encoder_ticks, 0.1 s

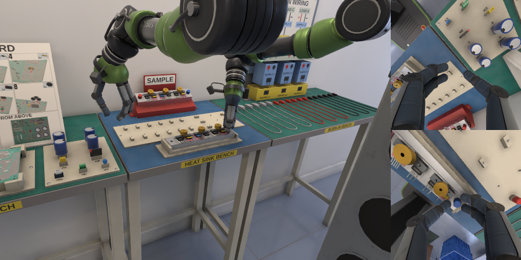R joints -17 7 67 32 -98 53, 414 -63 45, 0 0 -100, 79 -62 0, 17, tips 0 -18 145, 12 17 146, -12 17 146. L joints 3 -4 92 -30 -59 -129, 481 289 113, 0 0 -100, 71 70 0, 28, tips 0 23 146, 12 -22 146, -12 -22 147. Torso joints 829. Base. Camera -190 427 392, 77 -46 -43, -48 -87 7
1860,2131,2809,2410,929,2646,17,0,-18,145,12,17,146,-12,17,146,2081,1997,3096,1707,1375,580,28,0,23,146,12,-22,146,-12,-22,147,829,0,0,2048

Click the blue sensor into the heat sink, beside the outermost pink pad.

1858,2130,2816,2410,925,2650,19,0,-18,146,12,17,146,-12,17,146,2081,1997,3096,1707,1375,580,29,0,23,146,12,-23,146,-12,-22,146,829,0,0,2048
